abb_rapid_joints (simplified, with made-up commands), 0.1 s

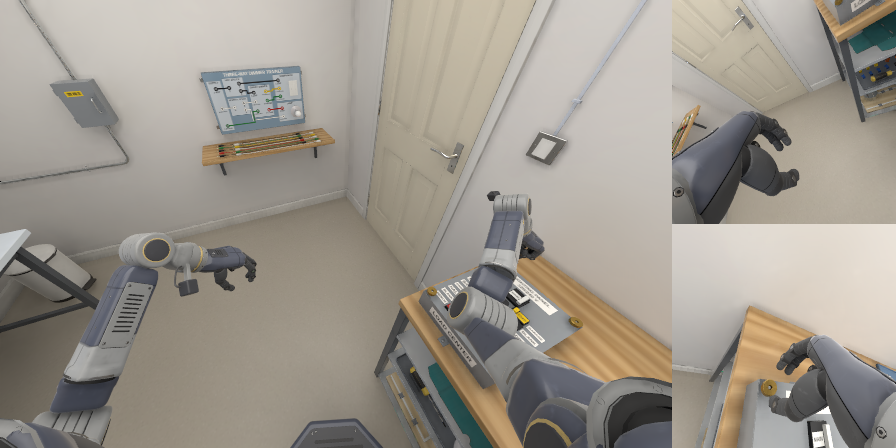R joints 23 55 15 49 -43 -81 55, 545 -583 112, 0 0 -100, -2 -100 0, 37, tips 14 19 124, 24 71 125, 7 72 125, -10 41 65, -22 39 59. L joints 65 44 -62 99 66 -86 -36, 470 240 138, 0 0 -100, -62 78 0, 35, tips 15 -22 125, 24 -72 125, 6 -72 125, -10 -41 66, -21 -39 59. Torso joints 655. Base. Head -3 43. Camera 117 -5 672, 73 -4 -68, -5 -100 0
T_ROB_R: MoveAbsJ [23.3,54.7,15.5,49.2,-43.3,-80.9,55.2], v10, fine, tool0;
T_ROB_R: g_MoveTo 37.5;
T_ROB_R: Set_thumb [13.7,19.2,124.4];
T_ROB_R: Set_index [23.6,71.2,125.4];
T_ROB_R: Set_middle [6.5,72.1,125.1];
T_ROB_R: Set_ring [-10.2,40.9,65.1];
T_ROB_R: Set_little [-21.6,39.3,59.4];
T_ROB_L: MoveAbsJ [64.6,44.3,-62.1,98.6,66.2,-86.0,-36.3], v10, fine, tool0;
T_ROB_L: g_MoveTo 34.9;
T_ROB_L: Set_thumb [15.0,-21.9,124.6];
T_ROB_L: Set_index [23.9,-71.8,125.2];
T_ROB_L: Set_middle [6.5,-71.7,125.4];
T_ROB_L: Set_ring [-9.7,-40.7,65.5];
T_ROB_L: Set_little [-21.5,-39.2,59.3];
Set_torso [654.9];
Set_base [0.0,0.0,0.0];
Set_head [-2.9,42.9];

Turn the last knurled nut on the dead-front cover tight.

T_ROB_R: MoveAbsJ [23.3,54.7,15.5,49.1,-43.3,-80.9,55.3], v10, fine, tool0;
T_ROB_R: g_MoveTo 36.8;
T_ROB_R: Set_thumb [15.3,20.6,124.2];
T_ROB_R: Set_index [23.6,72.2,125.4];
T_ROB_R: Set_middle [6.5,73.1,125.1];
T_ROB_R: Set_ring [-10.2,39.9,66.1];
T_ROB_R: Set_little [-20.9,39.5,58.7];
T_ROB_L: Set_thumb [15.2,-21.2,124.6];
T_ROB_L: Set_index [23.9,-72.4,125.2];
T_ROB_L: Set_middle [5.8,-72.1,125.6];
T_ROB_L: Set_ring [-9.8,-40.8,65.2];
T_ROB_L: Set_little [-20.9,-39.2,58.9];
